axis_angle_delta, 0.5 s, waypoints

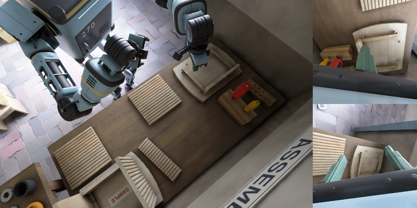R 441 -36 335, -15 61 -78, -15 77 63, 88. L 651 51 270, 12 0 -99, -72 69 -9, 0. Base. Camera 754 -342 880, -24 24 -94, 83 56 -6

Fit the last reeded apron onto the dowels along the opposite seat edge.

right position: 9.5 -14.0 -11.8; rotation: -0.90 -0.06 -0.43 19.6
left position: 0.0 0.0 0.0; gripper: 0.0
